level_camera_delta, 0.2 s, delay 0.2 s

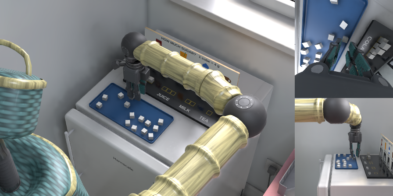R -44 1336 1175, 1 100 0, 49 -1 87, 24. Base. Camera 2236, 0 76 65, 100 0 0

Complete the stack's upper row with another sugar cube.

R499501498499500500500 B500500500
